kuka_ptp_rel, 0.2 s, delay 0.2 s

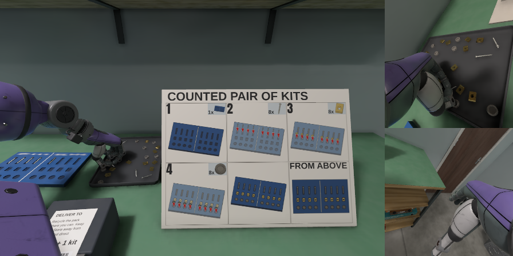R joints -52 63 134 130 106 -79 19, 332 -398 239, 18 0 -98, 98 0 18, 96, tips 15 -12 123, 21 106 124, 4 106 125, -13 107 122. L joints 88 119 -76 103 115 -35 -18, 343 577 1, -7 -1 -100, -99 -10 7, 0, tips 17 -39 107, 19 -53 108, 7 -44 74, -10 -40 66. Torso joints 257. Base. Head 45 27. Camera 194 65 369, 63 63 -45, 71 -71 0

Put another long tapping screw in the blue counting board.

R: PTP_REL {A1 0.01, A2 -0.03, A3 -0.05, A4 -0.02, A5 0.00, A6 0.03, A7 -0.05}
L: PTP_REL {A1 0.03, A2 0.52, A3 1.07, A4 0.14, A5 0.19, A6 -1.10, A7 0.19}
L: SET_middle({middle_x 0.1, middle_y -0.1, middle_z -1.8})
L: SET_ring({ring_x 0.0, ring_y -0.1, ring_z -1.8})
